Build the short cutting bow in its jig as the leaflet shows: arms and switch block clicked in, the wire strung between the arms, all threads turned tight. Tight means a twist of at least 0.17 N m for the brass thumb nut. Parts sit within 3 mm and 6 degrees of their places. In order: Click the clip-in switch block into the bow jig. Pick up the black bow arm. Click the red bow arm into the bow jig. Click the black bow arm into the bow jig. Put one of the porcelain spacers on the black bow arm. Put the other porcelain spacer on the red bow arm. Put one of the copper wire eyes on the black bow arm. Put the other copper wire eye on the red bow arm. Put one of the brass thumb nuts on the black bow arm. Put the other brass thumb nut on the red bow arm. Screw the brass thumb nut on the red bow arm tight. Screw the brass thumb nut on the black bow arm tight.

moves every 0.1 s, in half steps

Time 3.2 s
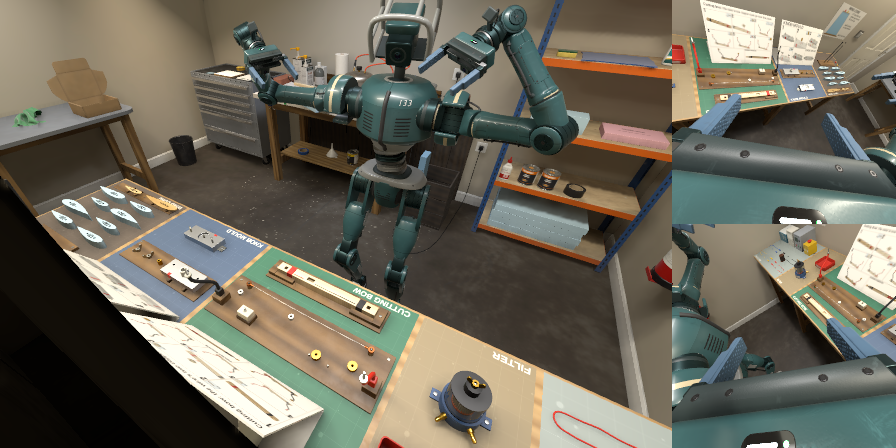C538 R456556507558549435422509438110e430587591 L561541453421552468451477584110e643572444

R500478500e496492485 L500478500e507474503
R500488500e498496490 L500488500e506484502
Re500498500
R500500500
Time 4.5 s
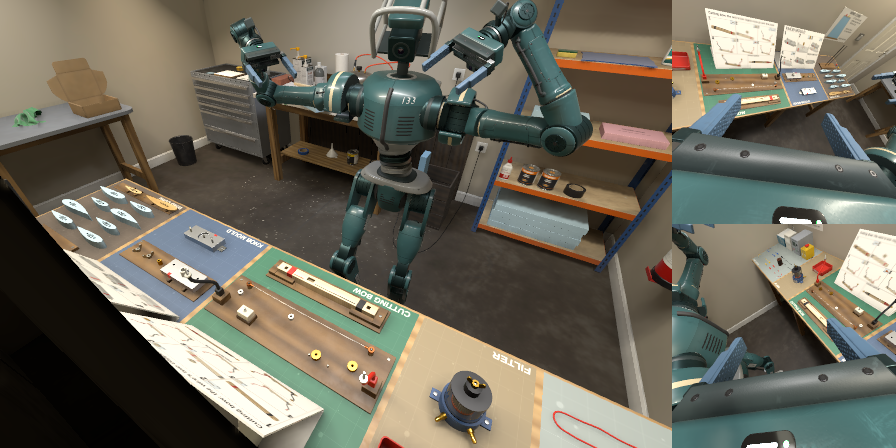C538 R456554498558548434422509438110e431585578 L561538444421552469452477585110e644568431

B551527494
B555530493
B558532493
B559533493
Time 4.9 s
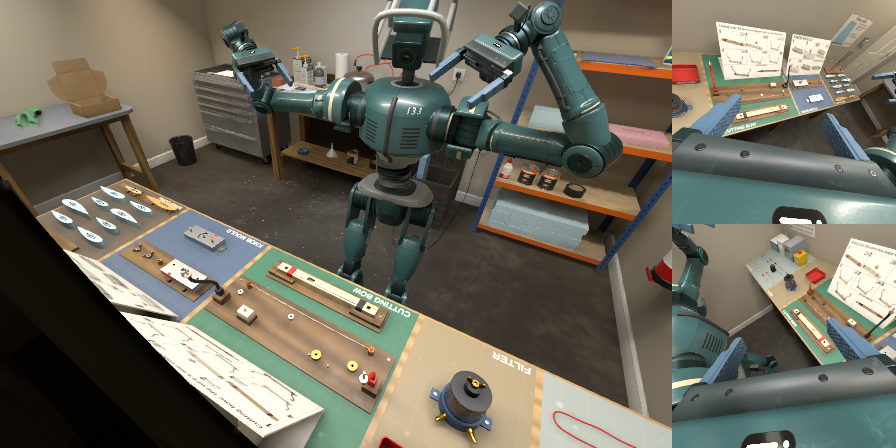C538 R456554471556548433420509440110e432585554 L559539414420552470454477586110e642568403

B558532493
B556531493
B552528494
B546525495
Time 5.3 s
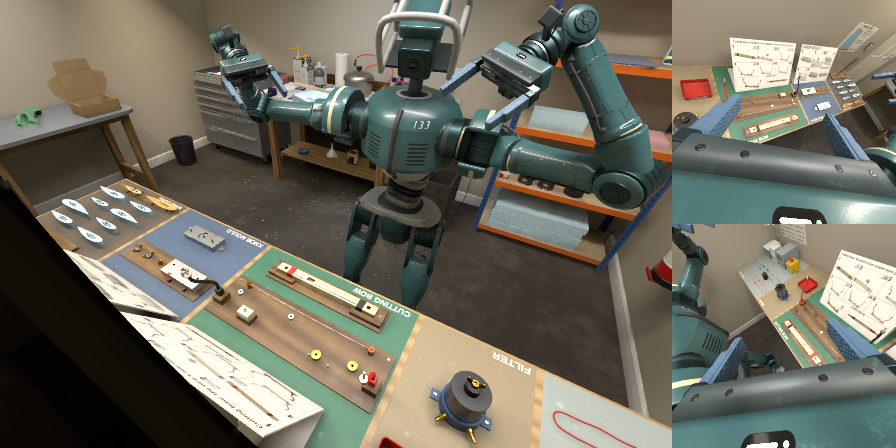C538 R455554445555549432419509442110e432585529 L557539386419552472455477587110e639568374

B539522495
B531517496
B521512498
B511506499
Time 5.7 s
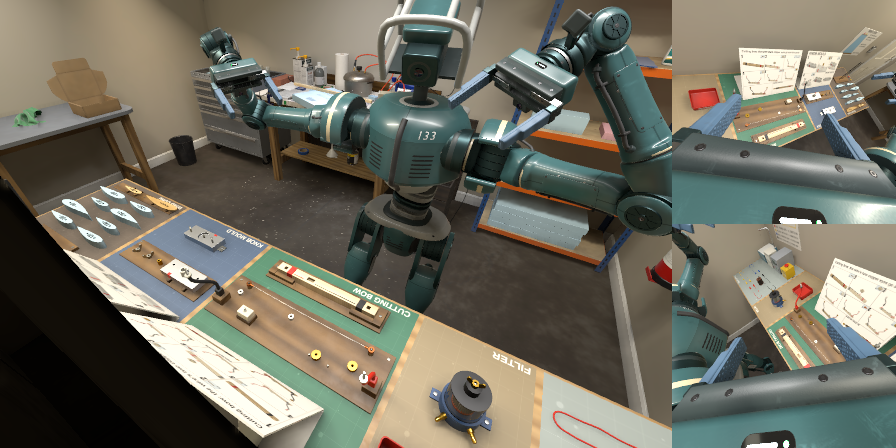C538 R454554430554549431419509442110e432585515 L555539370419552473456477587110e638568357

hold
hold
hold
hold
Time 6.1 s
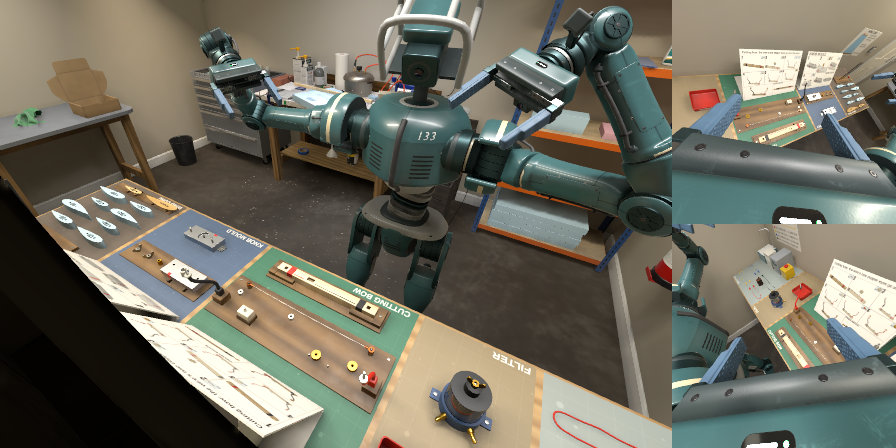C538 R454554430554548431419509443110e432585514 L555539370419552473456477587110e638568356

hold
R496530485504508502460 L492532492502496496460
R493564471510518502460 L483564484501492494460
R490586457514524502460 L479586473501490492460
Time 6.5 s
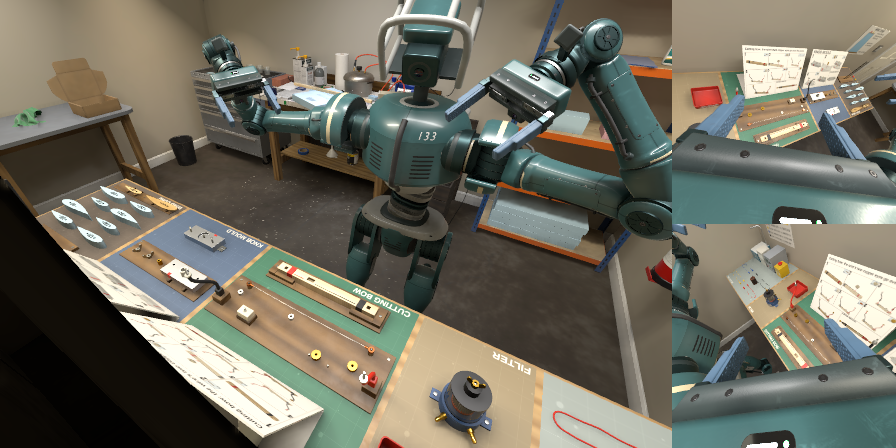C538 R453560427549551430415510448099e432591512 L553545368421554471453478586098e639571357

R490594452514526502460 L477594473502488490460
R489598454514528504468 L477596473503488488460
R489598456515528505500 L476598474503488488460
R487598455515528505500 L476598474504488491467
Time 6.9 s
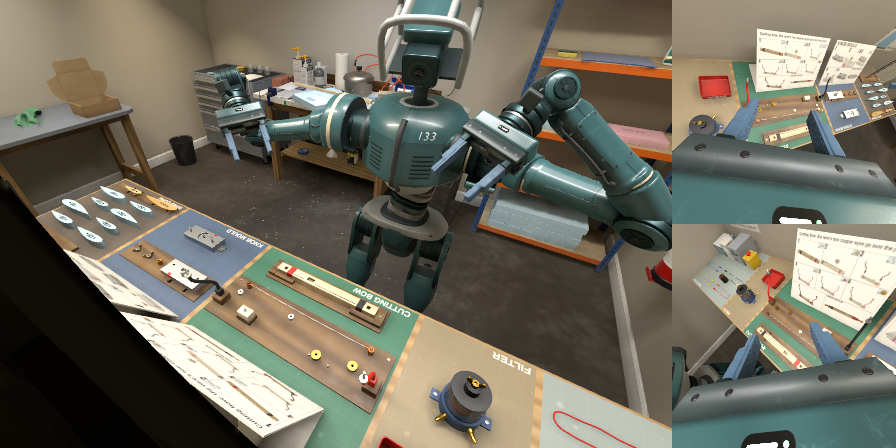C538 R451581417533560428406513468063e433599511 L548566362428561465444480581062e642578358

R489596454515528505500 L477598473502488490500
R489598456514528502500 L477596473502488490500
R486598457514528502500 L476596474502488490500
R486598457516528503500 L476596474502488490500
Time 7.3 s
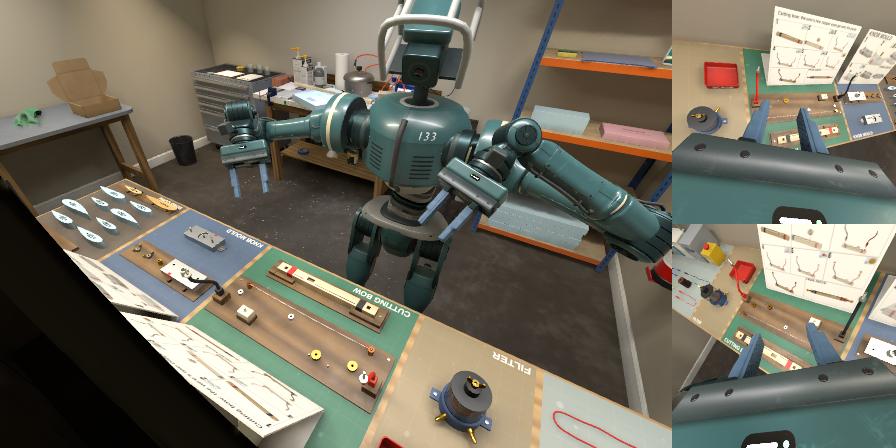C538 R448602407517569430402514489058e434599512 L543587356436566461436483575038e641586357

R489596456515530505500 L477596473502488490500
R489596456514530504500 L477596473503488488500
R486596457514528504500 L476596474503488488500e474536491
R486596457515528505500 L476596474502488490500
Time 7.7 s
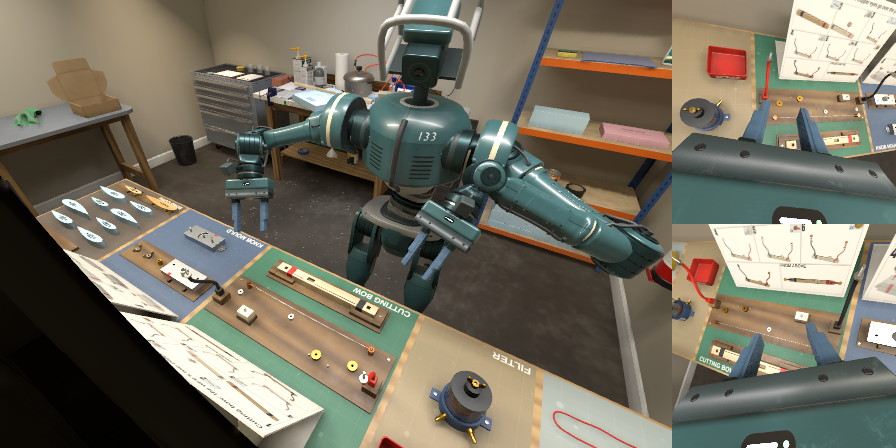C538 R446623398501577436401511512058e433607502 L538608350446572457428488569038e636594355

R489596456516528503500 L477596473502488490500
R489596456516530503500 L477596473502486490500
R486598457515530505500 L476596474502486490500
R488596458514528504500 L476596474502488490500
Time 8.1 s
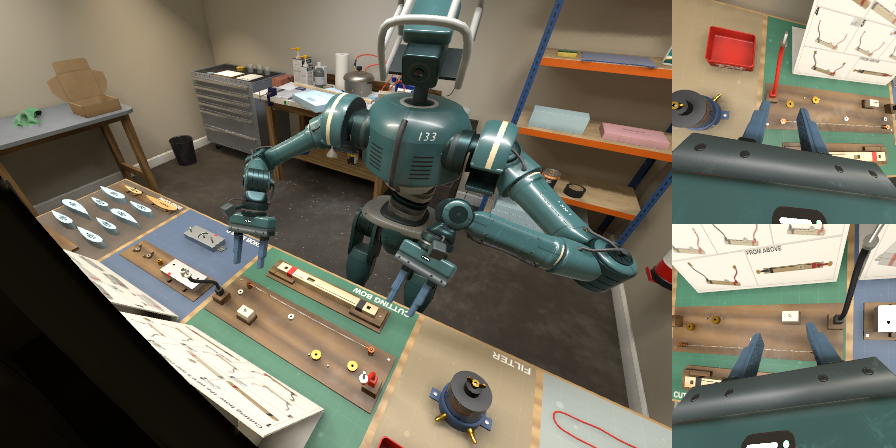C538 R444642389489583446405507531058e437620488 L533627345455576454422492562038e629604355

R489592460514528504500 L477596473502488490500
R489580465514524504500 L477596473502488490500e462536503
R492562473510518502500 L476594474502488490500e462532503
R496534485506510502500 L479580478501490492500
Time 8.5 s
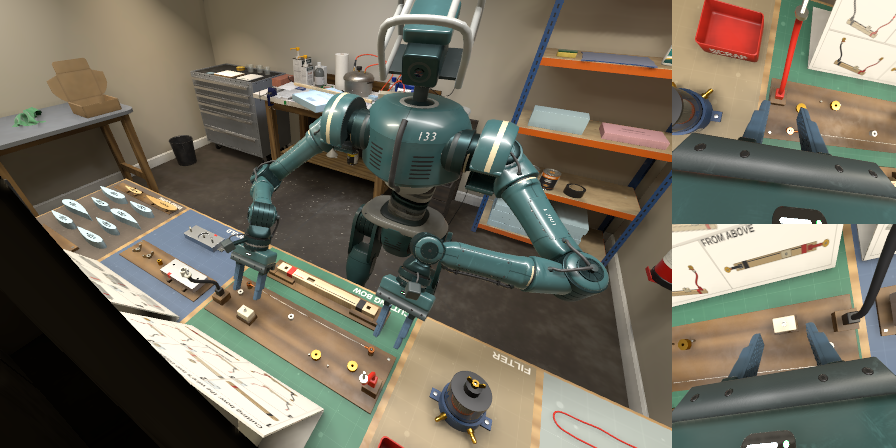C538 R442661381477588459413501549058e442628477 L528650339467581451416498554038e620612355

R497512497502504501500 L485562485502492494500
L492532492
L499510497
hold
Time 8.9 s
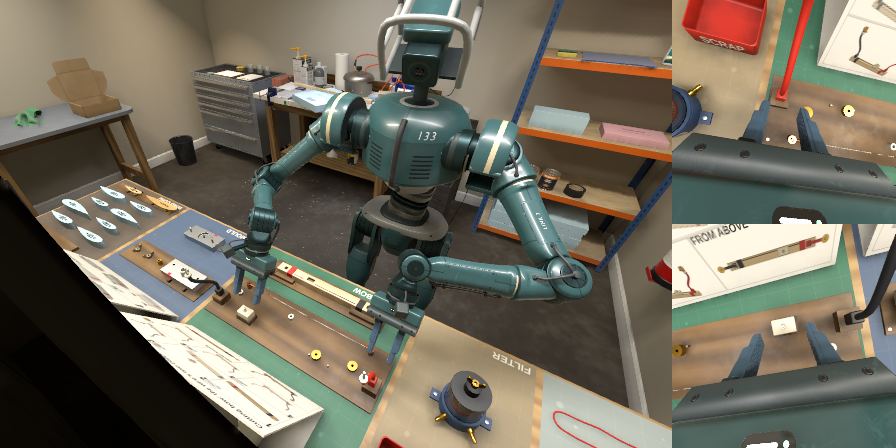C538 R442663380476588460414500551058e443628476 L526659337470582451414500551038e617615356

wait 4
L498498499
hold
hold
hold
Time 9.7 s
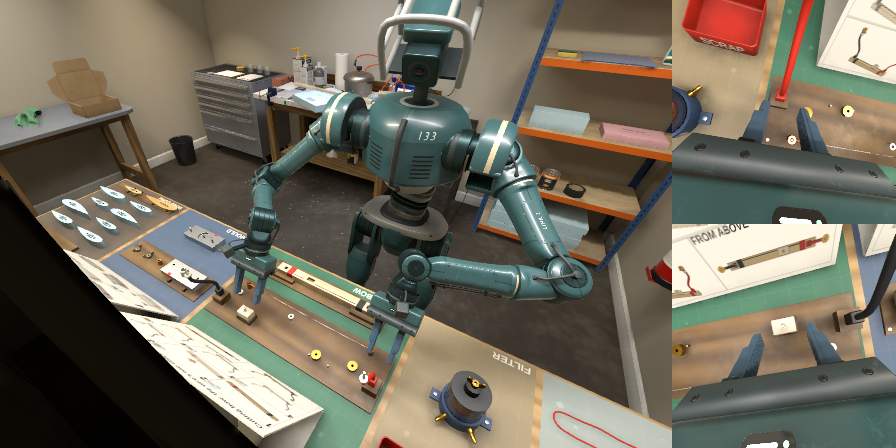C538 R442663381476588460414500551058e443628476 L526658337470582451414499551038e617615356

R499520493500502500500
R495540487
R492548483500502500500
R492544483
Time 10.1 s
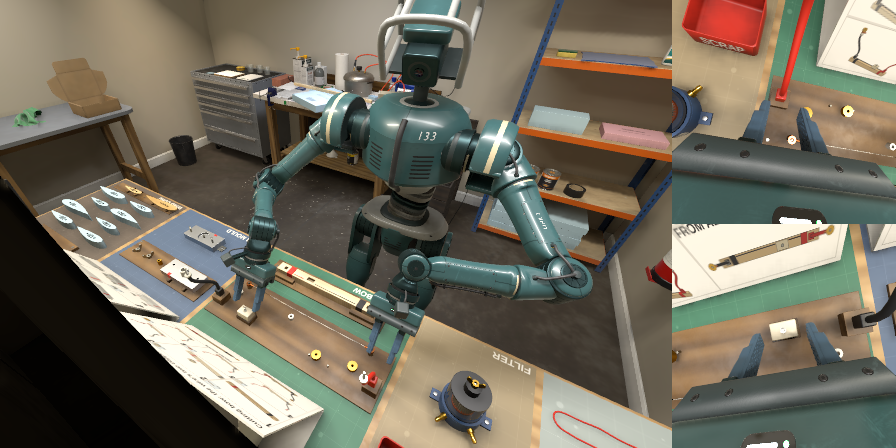C538 R441670378476589460414500552058e445630474 L526658337470582451414499551038e617615356

R493536486
R495526491
R498514495
hold
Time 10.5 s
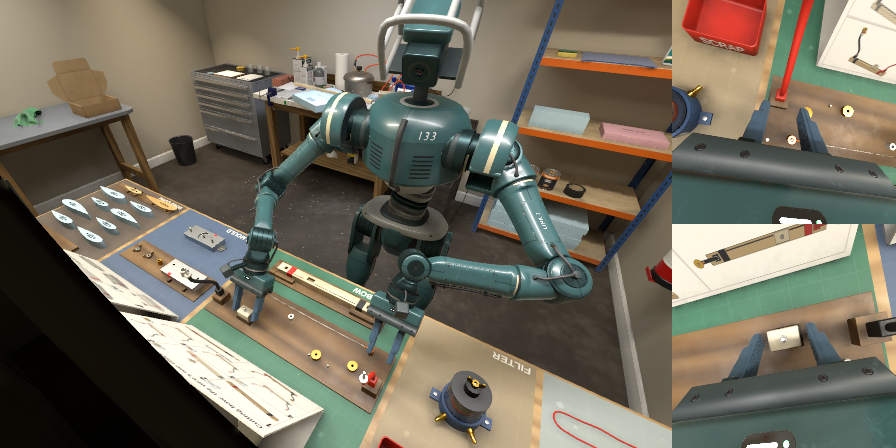C538 R440675376476589460415500552058e446632473 L526658337470582451414499551038e617615356

hold
R498500499500502500460
R498500499500502500460
R500500500500500500460
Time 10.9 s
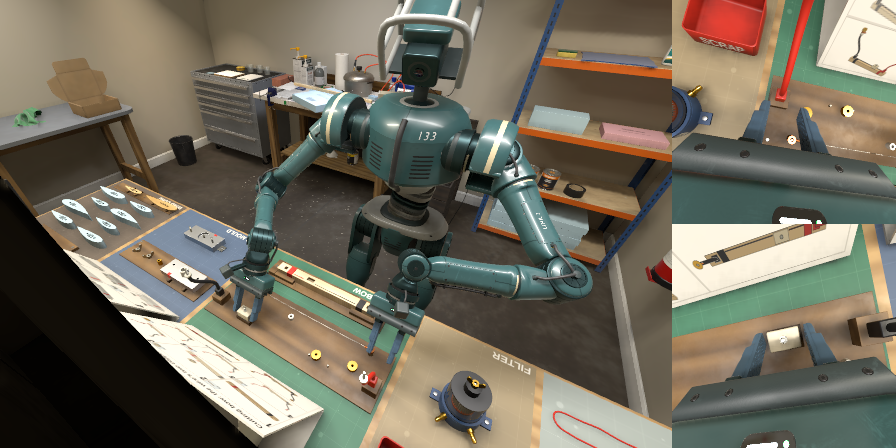C538 R439676376475589460415500553048e446632473 L526658337470582451414499551038e617615356

R500500500500500500460
R500500500500500500460
hold
hold
hold
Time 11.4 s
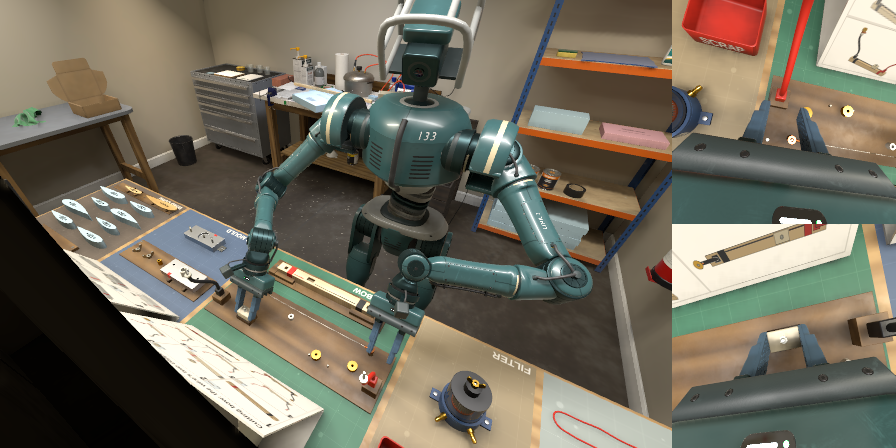C538 R440676376475588460415500552039e446632473 L526658337470582451414499551038e617615356

R500480500
R505460504
R527452518
R554460536
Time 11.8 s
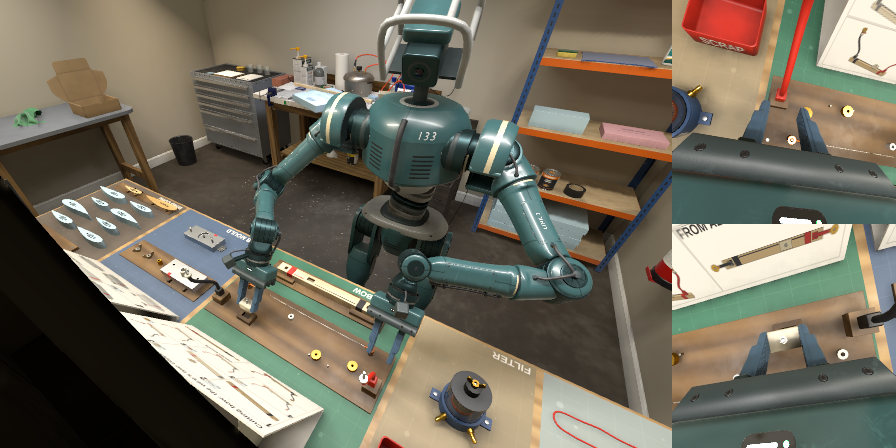C538 R443668379475588460415500553039e445631473 L525658337470582451414499551038e617615356

R572480551
R582498557
R587506560
R587506560
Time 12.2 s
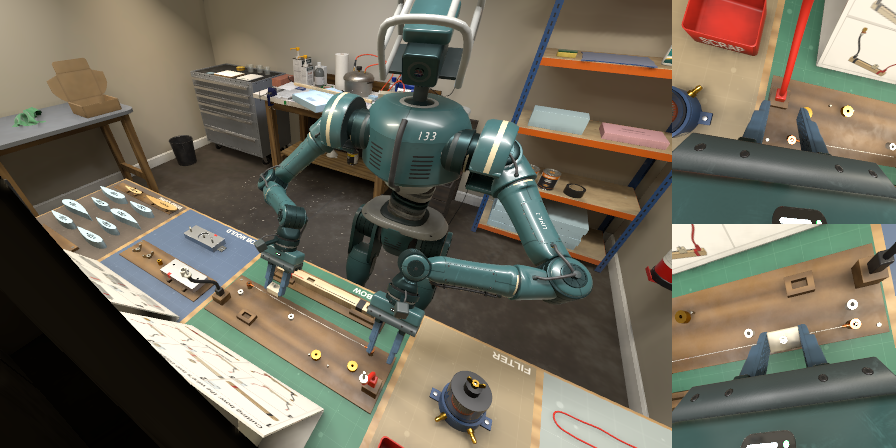C538 R461666391475588460415500553039e447633480 L526658337470582451414499551038e617615356

R586506559
R585506556
R573504549e508510512
R556504537e497498503
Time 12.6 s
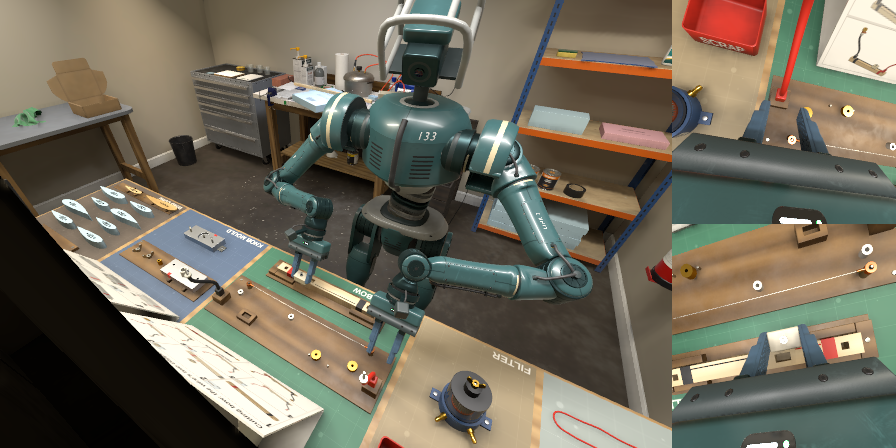C538 R477667402475588460415499553039e450637485 L526658337470582451414499551038e617615356

R530502522e496496500
R509502508501500498500
hold
hold
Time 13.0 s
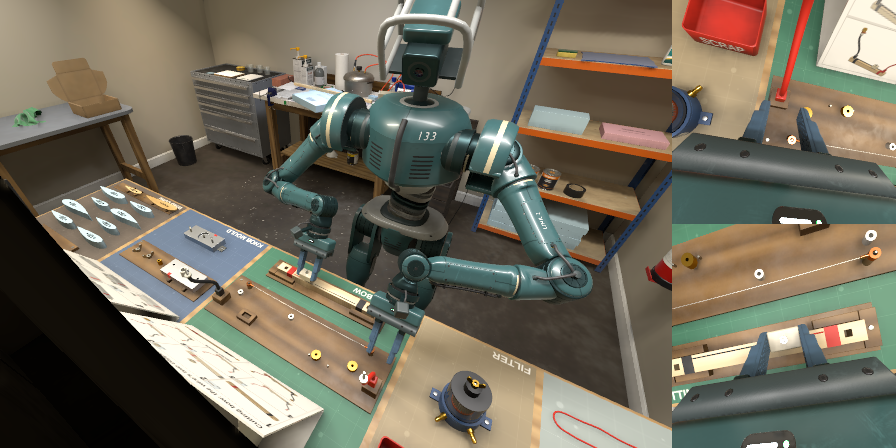C538 R479668404475588460415500553039e449636485 L526658337470582451414499551038e617615356

hold
R504502502e494496498
R507504503500498500500e491492496
R508506506e489490495
R508506506e489490495
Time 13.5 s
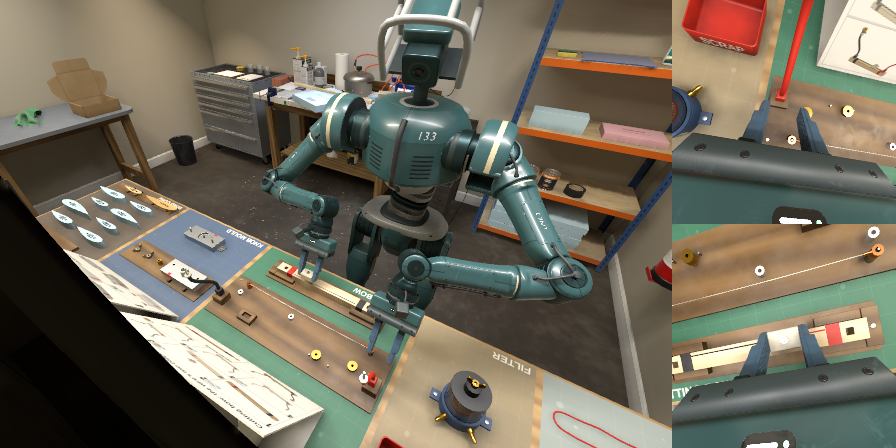C538 R480668404475588460415500552039e448635484 L526658337470582451414499551038e617615356

R508506506e489488495
R507506505e489488495
R503510503e491490496
R501512503e491490496
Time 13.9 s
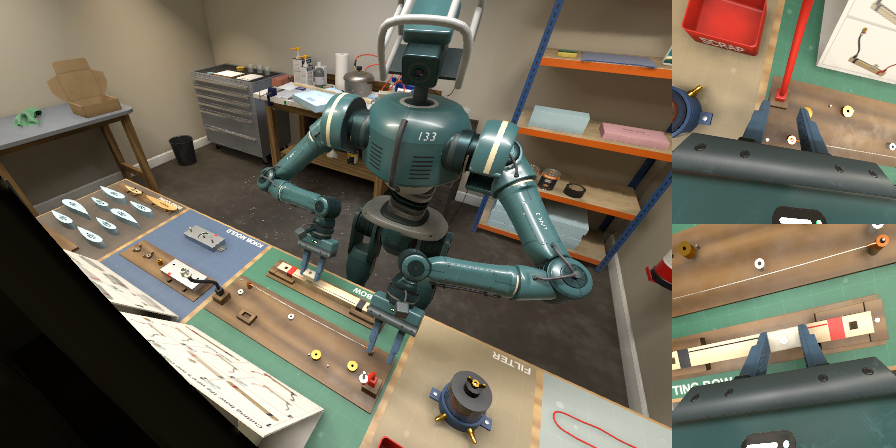C538 R482670405475588460415500552039e446633483 L526658337470582451414499551038e617615356

R500512500e493490497
R500510500e493490497
R500510500e492490494
R499512502e492490494
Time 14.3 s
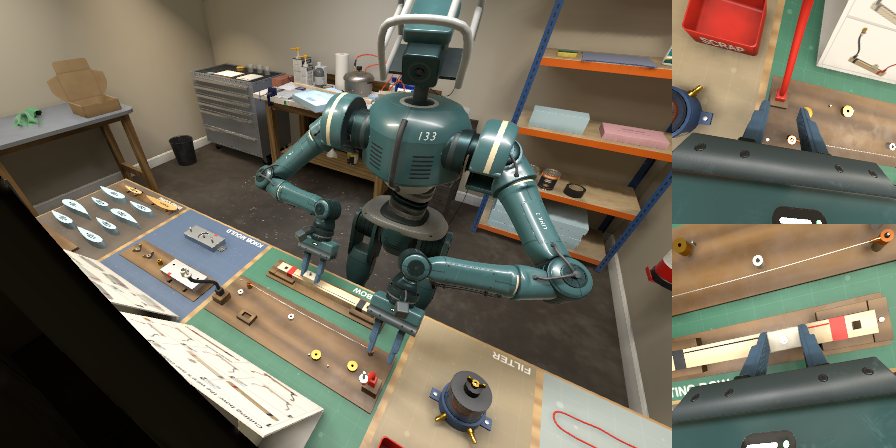C538 R482672405475588459415500552039e444630483 L526658337470582451414499551038e617615356

R499518502503500499500e493492497
R499522502e494492498
R499526502e495494496
R499530502e494494498
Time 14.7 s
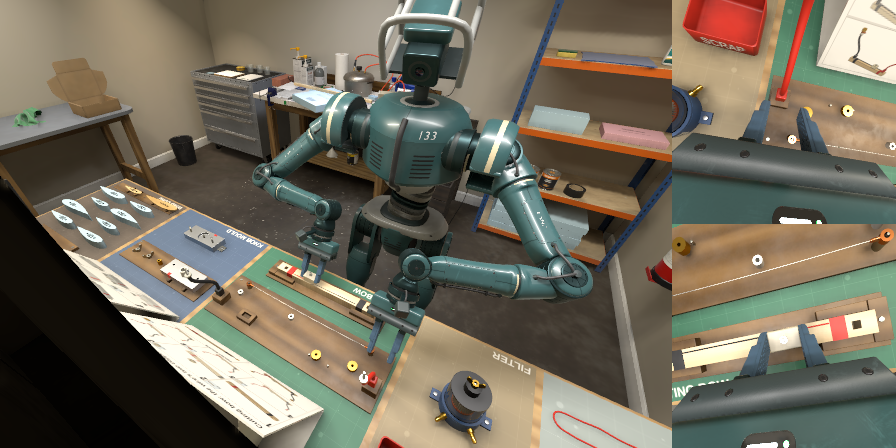C538 R482672405475588459415500552039e442628481 L526658337470582451414499551038e617615356

R498502499501500498500e502502501
Re505506504
R500502500
hold
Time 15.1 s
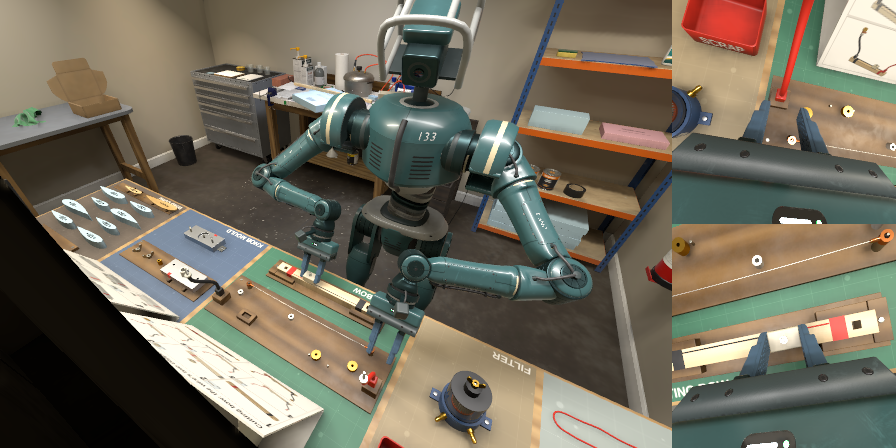C538 R482672405475588460415500552039e442628481 L525659337470582451414499551038e617615356

hold
hold
R501502503501500498513
hold
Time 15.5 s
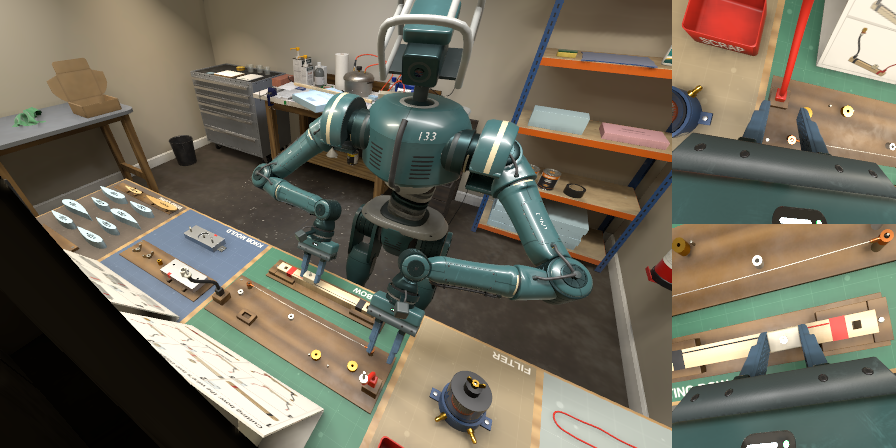C538 R482672405475588459415500552039e442628481 L526658337470582451414499551038e617615356

R500500500501500498500
hold
R502494501
R504472511
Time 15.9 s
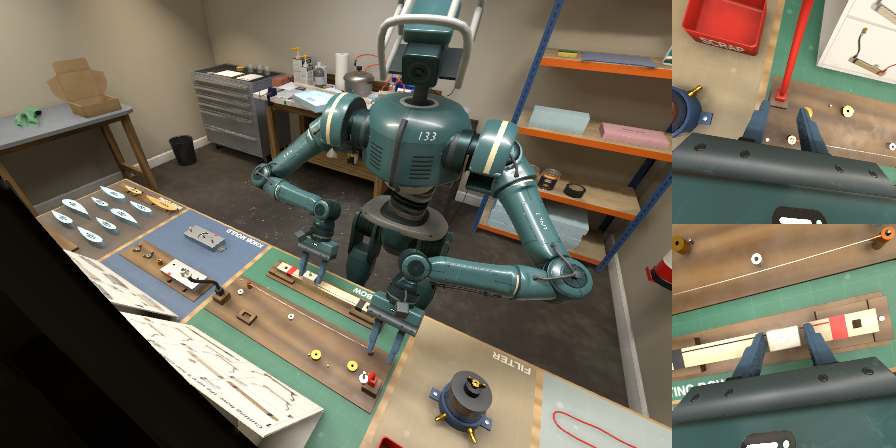C538 R482672406476588460415500552052e442628481 L526658337470582451414499551038e617615356

R500448520500500500486
R472440514499500502500
R438442502497500503500
R413454490497500503500
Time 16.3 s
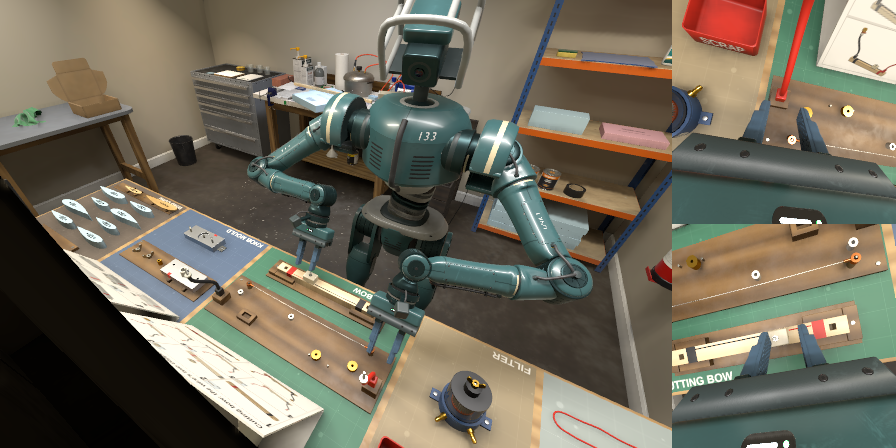C538 R478662408475588459414500552038e438622485 L526658337470582451414499551038e617615356

R402468486497500503500
R397486481495500502500
R393500480494500504500
R392508482494498504500
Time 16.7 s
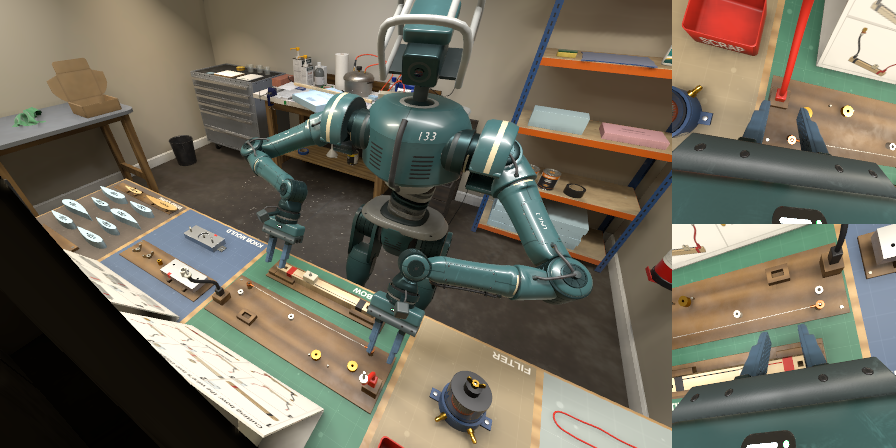C538 R454656404473586456414500552038e432610495 L526658337470582451414499551038e617615356

R393510484494498504500
R393512484494500504500
R394512482494500504500
R409510484
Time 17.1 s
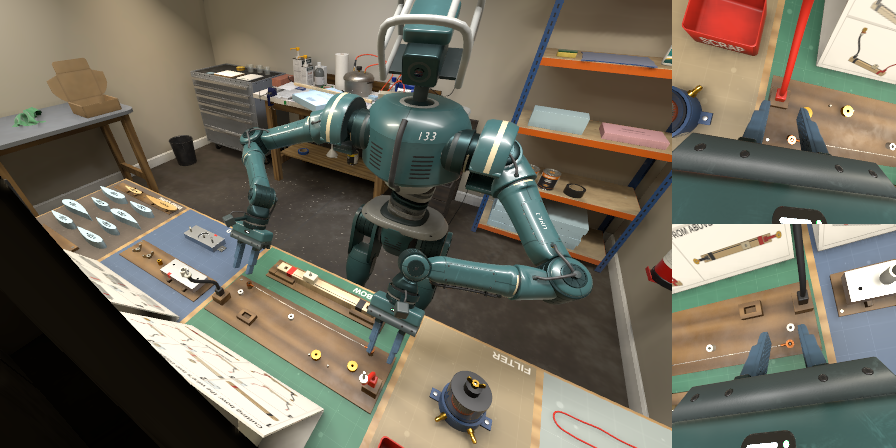C538 R434659401472583453414500551038e431604500 L526658337470582451414499551038e617615356

R431506488497500503500
R464504493
R487502499
hold
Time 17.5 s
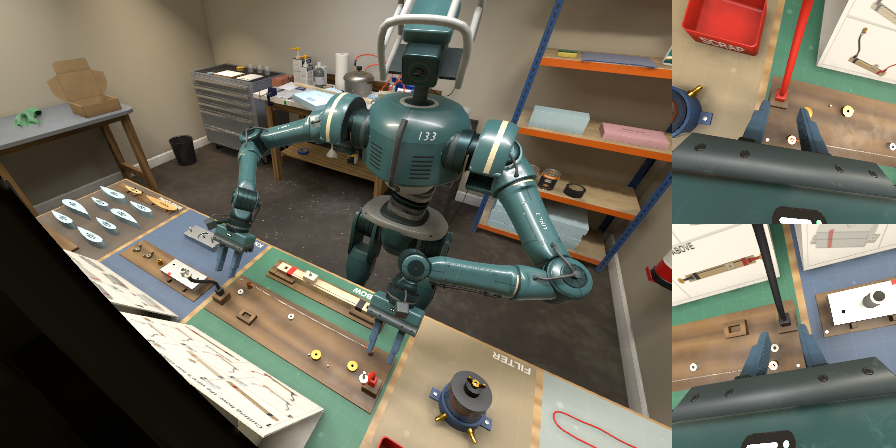C538 R422660399471582451414500551038e431604500 L526658337470582451414499551038e617615356

hold
R493518491e498504488 L495522487
R485538478500502500500 L489542476
R481546472 L487552470
